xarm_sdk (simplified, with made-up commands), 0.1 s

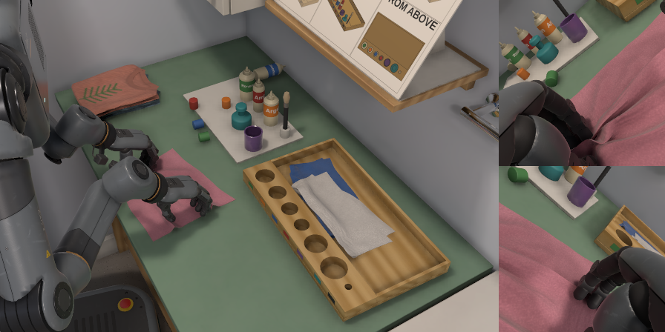R 345 -45 19, 6 3 -100, 94 32 7, 46, tips 17 15 123, 26 77 124, 6 78 124, -15 79 121. L 272 122 16, 6 3 -100, -95 -32 -7, 14, tips 17 -35 122, 25 -66 124, 6 -66 124, -14 -61 121. Camera 261 -930 991, 19 70 -69, 96 -27 -1
right.set_servo_cartesian([345.0, -44.9, 18.7, 176.0, -0.7, 109.0])
right.set_gripper_position(405)
right.move_thumb(17.1, 15.5, 123.2)
right.move_index(26.3, 76.9, 124.3)
right.move_middle(5.6, 78.4, 124.3)
right.move_ring(-15.4, 78.5, 120.8)
left.set_servo_cartesian([271.7, 122.4, 16.0, -176.0, 0.4, -71.5])
left.set_gripper_position(126)
left.move_thumb(17.3, -34.9, 121.8)
left.move_index(25.2, -65.5, 124.1)
left.move_middle(5.6, -65.7, 124.3)
left.move_ring(-13.8, -61.0, 120.9)

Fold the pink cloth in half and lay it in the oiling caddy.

right.set_servo_cartesian([343.2, -46.2, 16.6, 176.2, -0.6, 108.9])
right.set_gripper_position(784)
right.move_thumb(17.0, -14.7, 120.2)
right.move_index(28.8, 102.1, 122.8)
right.move_middle(5.6, 93.2, 124.3)
right.move_ring(-16.5, 92.9, 120.8)
left.set_servo_cartesian([270.7, 122.3, 15.5, -176.1, 0.5, -71.5])
left.set_gripper_position(522)
left.move_thumb(16.8, -2.2, 124.9)
left.move_index(27.7, -90.4, 126.2)
left.move_middle(5.6, -93.0, 126.8)
left.move_ring(-15.9, -86.3, 124.6)
